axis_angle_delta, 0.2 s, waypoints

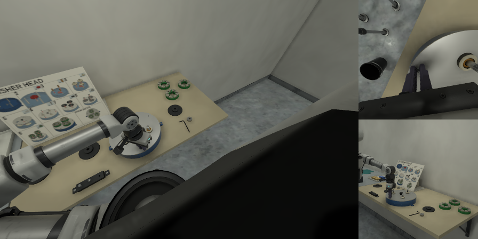R 540 4 63, 0 -1 -100, 70 71 0, 9. Base. Camera 236 -35 603, 54 -29 -79, -47 -88 0

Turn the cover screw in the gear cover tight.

position: 0.1 0.0 -0.1; rotation: 0.00 0.00 -1.00 11.3; gripper: 0.0
base: 0.0 0.0 0.0
